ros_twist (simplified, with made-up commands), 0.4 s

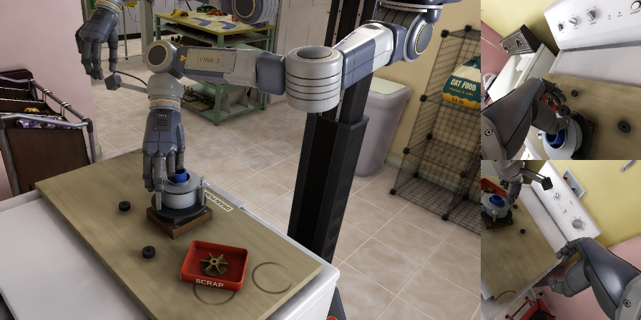R 484 -325 272, 0 0 -100, 88 47 0, 46, tips 15 17 124, 23 77 125, 6 77 125, -10 40 66, -22 39 59. L 559 -1 146, 0 0 -100, -64 -77 0, 28, tips 15 -25 124, 24 -69 125, 6 -69 126, -10 -40 66, -22 -39 59. Base. Camera 913 550 567, -64 -59 -49, -71 70 7

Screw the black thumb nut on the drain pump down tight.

right_twist: {linear: {x: 0.000, y: 0.000, z: 0.000}, angular: {x: 0.00, y: 0.00, z: 0.00}}
right_gripper: {position: 0.046}
right_thumb: {thumb_x: 0.000, thumb_y: 0.000, thumb_z: 0.000}
right_index: {index_x: 0.000, index_y: 0.000, index_z: 0.000}
right_middle: {middle_x: 0.000, middle_y: 0.000, middle_z: 0.000}
right_ring: {ring_x: 0.000, ring_y: 0.000, ring_z: 0.000}
right_little: {little_x: 0.000, little_y: 0.000, little_z: 0.000}
left_twist: {linear: {x: -0.002, y: 0.000, z: -0.002}, angular: {x: 0.02, y: -0.01, z: 0.39}}
left_gripper: {position: 0.028}
left_thumb: {thumb_x: 0.000, thumb_y: 0.000, thumb_z: 0.000}
left_index: {index_x: 0.000, index_y: 0.000, index_z: 0.000}
left_middle: {middle_x: 0.000, middle_y: 0.000, middle_z: 0.000}
left_ring: {ring_x: 0.000, ring_y: 0.000, ring_z: 0.000}
left_little: {little_x: 0.000, little_y: 0.000, little_z: 0.000}
cmd_vel: {linear: {x: 0.000, y: 0.000}, angular: {z: 0.000}}
